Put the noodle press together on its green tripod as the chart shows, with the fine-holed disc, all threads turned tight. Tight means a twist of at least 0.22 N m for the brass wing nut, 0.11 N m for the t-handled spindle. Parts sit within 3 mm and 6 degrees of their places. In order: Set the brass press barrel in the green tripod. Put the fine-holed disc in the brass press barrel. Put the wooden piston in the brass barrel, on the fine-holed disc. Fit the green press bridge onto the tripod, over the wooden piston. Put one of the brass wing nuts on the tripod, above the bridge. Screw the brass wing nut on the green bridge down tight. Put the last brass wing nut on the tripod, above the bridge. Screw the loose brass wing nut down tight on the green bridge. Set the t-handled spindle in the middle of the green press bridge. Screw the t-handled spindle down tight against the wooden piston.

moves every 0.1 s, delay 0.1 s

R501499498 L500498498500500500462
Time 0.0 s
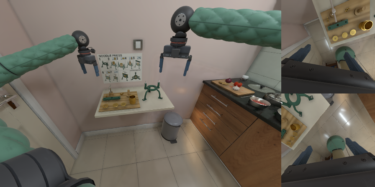C534 R542549367500600500591500459110e646511297 L413567409500600500591500459110e330549321

R506499495 L506501499
R513499491 L514506500
R525498484 L527513501
R536498478 L538519501501502500500
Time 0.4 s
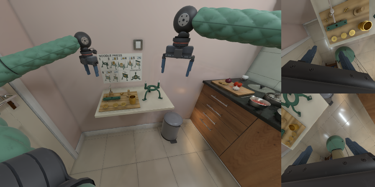C534 R544549366500600500591500459110e648512295 L416568409500600500591500460072e331547322

R543499474e530508471 L545523502501503500500
R545499472e530508468 L547525502500503500500e521478526
R543498472e528509468 L546524503500503500500e524479528
R541499473e527511468 L546526503500503499500e527478529
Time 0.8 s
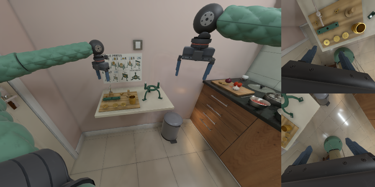C534 R562549355500600500591500459110e660514282 L434579411499600500590501456072e336539329

R535498477 L546525503500503499500e529476530
R526498483 L545524503500503499500e532478531
R515499490 L546525503501503500500e534481532
R506499496 L545526503501503500500e536482532
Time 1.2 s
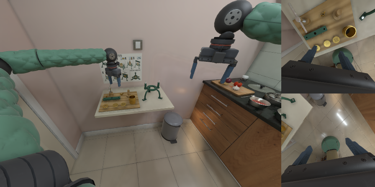C533 R575549347500600500591500459110e670517268 L453591413500600500588500452072e347530341

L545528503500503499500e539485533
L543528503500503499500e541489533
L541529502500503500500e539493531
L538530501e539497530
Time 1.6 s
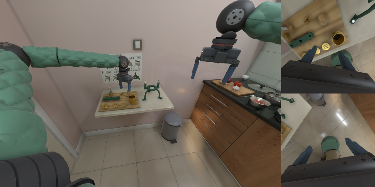C534 R576549347500600500591500459110e671518267 L472603414500600500586500448072e361524352

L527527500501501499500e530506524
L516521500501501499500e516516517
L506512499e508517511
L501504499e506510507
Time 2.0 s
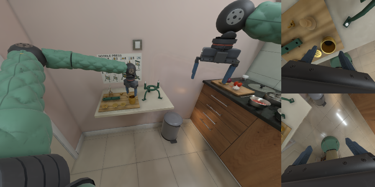C534 R575549346500600500591500459110e670518267 L481614415500600500585500447072e370526361

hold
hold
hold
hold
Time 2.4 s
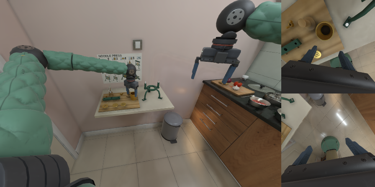C534 R576549346500600500591500459110e670518267 L482615415500600500585500447072e371528362

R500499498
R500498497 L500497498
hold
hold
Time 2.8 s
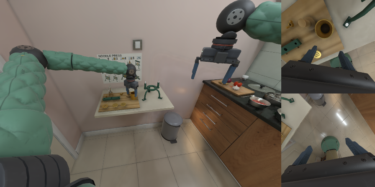C534 R576549346500600500591500459110e670518267 L482615415500600500585500447072e371528362

hold
L500498500
L501497505500496501500e507508507
L502496511500492501500e508512509
L502496514500488500500e511510510
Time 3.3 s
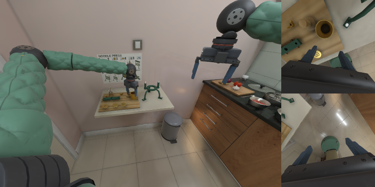C534 R576549346500600500591500459110e670518267 L482614416500600500586500449072e371529362

L502495513500485500500
L502495512500483500500
R501498498 L503495511500482500500
L503496512501482500500
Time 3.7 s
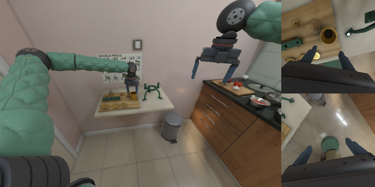C534 R576549346500600500591500459110e671518267 L482614421499600500593500464072e373531364

L502497512501482500500e514497508
L502499512500482500500
L502501512500483500500
L502506510500487500500
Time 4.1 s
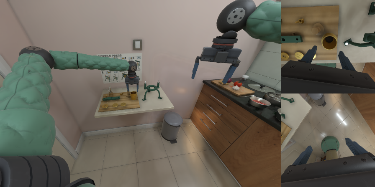C534 R576548346500600500591500459110e670517267 L483613426500600500599500490072e376529365

L501508507501492500500
L500506503501496500500
hold
hold
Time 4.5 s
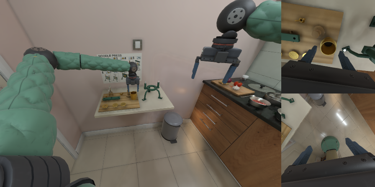C534 R576548346500600500591500459110e670517266 L484616431500600500600500507072e378530367

L501497498500500500500
L501500499
L501509499
L501518499e509507507
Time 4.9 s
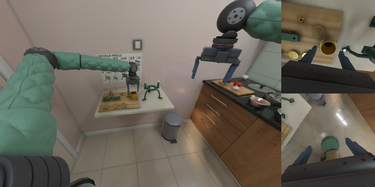C534 R576548346500600500591500459110e670517267 L484616431500600500600500507072e378531367

L500519498e510505507
L500514498e510505507
L501506498
hold
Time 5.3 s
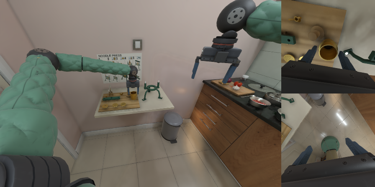C534 R576548346500600500591500459110e670517266 L484623431500600500600500507072e379532368

hold
L500498499500500500460
L500498499500500500460
L500498499500500500460
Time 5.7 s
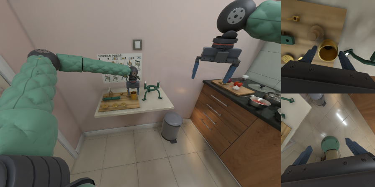C534 R576548346500600500591500459110e670517267 L484625431500600500600500507072e379533368

L501498499500500500460
L501498499500500500490
L501498499500500500490
L500498499500500500490
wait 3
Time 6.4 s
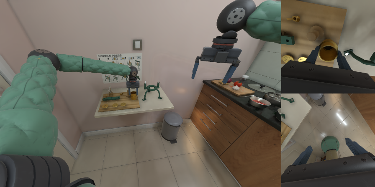C534 R576548346500600500591500459110e670517267 L484625431500600500600500507055e379533368

hold
L501488498
L501477499
L502461499501502500500
L503450499501504500500e505485499
L506444500500507500500e509481500
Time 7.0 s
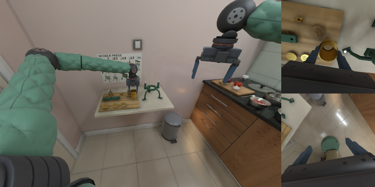C534 R576548346500600500591500459110e670517266 L484619430500600500600500507055e378531367

L509445501500508500500e513481502
L514447503500509500500
L518448504500509500500
L524453506500508500500e529483510
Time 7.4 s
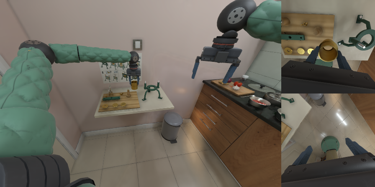C534 R576548346500600500591500459110e671517267 L487597431500600500600500497055e380522366

L531456507501509500500e536482513
L539466509501509500500e543485516
L546475511500509500500e551489519
L548488512500508500500e554495520
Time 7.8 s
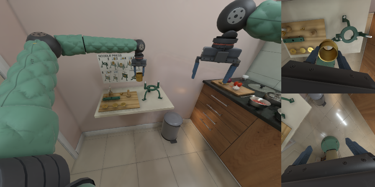C534 R576548346500600500591500459110e671517266 L500578435500600500598500482055e391515369

L548498513500508500500e554501520
L543515512501509500500e550509520
L536530509501509500500e543517519
L523539505501507500500e531522516
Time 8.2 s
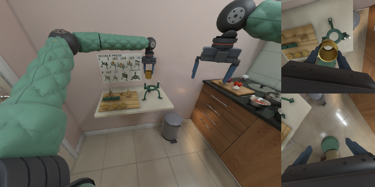C534 R575548346500600500591500459110e670517267 L519578441500600500595500470055e410513376

L513541502500505500500e520523512
L504534500e515520510
L500522499e510515507
L500509499e509510505
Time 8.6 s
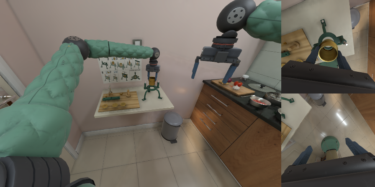C534 R575548346500600500591500459110e670517266 L526595443499600500593500462055e417520380

Le509507504
hold
hold
L499501498
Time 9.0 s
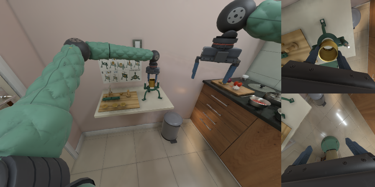C534 R575548346500600500591500459110e670517266 L526598443500600500593500463055e417522380

L499505498
L499506498
L500504499
L500502499
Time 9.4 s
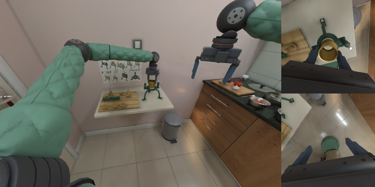C534 R575548346500600500591500459110e670517266 L526600443499600500593500463055e417523381

L500503499
L500507499
L500511498
L500512498e509509504
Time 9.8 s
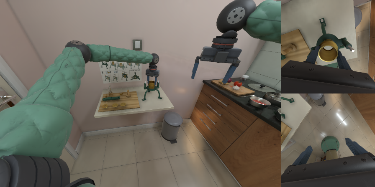C534 R575548346500600500591500459110e670517266 L526604443500600500593500463055e417525381

L500512499e510508504
L501508499e509509504
L500505498e509508504
L500501498
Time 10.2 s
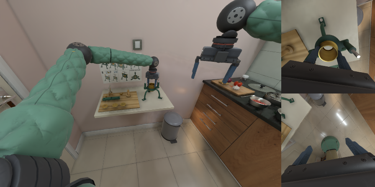C534 R575548346500600500591500459110e670517266 L526609443500600500593500463055e417526382

hold
hold
L500498499500500500513
hold
hold
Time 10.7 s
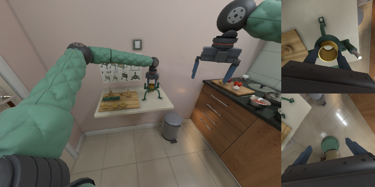C534 R575548346500600500591500459110e670517266 L526610443500600500593500463055e417527382

hold
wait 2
L500487499
L500474499501501500493
L499458498e504486497
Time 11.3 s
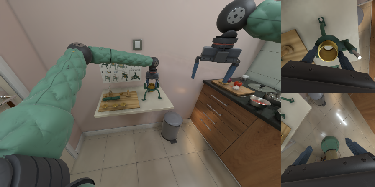C534 R575548346500600500591500459110e670517266 L526609443500600500593500463068e417526382

L496450496500501500500e501483495
L491446493500502500500e496483494
L483457490500503500500e490489494
L473478486500504500500e480497493
